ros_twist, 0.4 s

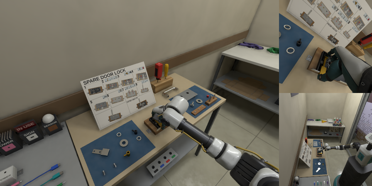R 493 -511 851, -1 0 -100, 95 -33 -1, 48, tips 15 3 124, 14 88 125, 6 45 62, -10 43 56, -22 42 51. Base. Camera 234 -66 1452, 52 -59 -61, -76 -65 -3

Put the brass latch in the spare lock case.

twist: {linear: {x: -0.001, y: -0.004, z: -0.002}, angular: {x: 0.00, y: -0.01, z: -0.15}}
gripper: {position: 0.033}
thumb: {thumb_x: 0.000, thumb_y: 0.000, thumb_z: 0.000}
index: {index_x: 0.000, index_y: 0.000, index_z: 0.000}
middle: {middle_x: 0.000, middle_y: 0.000, middle_z: 0.000}
ring: {ring_x: 0.000, ring_y: 0.000, ring_z: 0.000}
little: {little_x: 0.000, little_y: 0.000, little_z: 0.000}
cmd_vel: {linear: {x: 0.000, y: 0.000}, angular: {z: 0.000}}
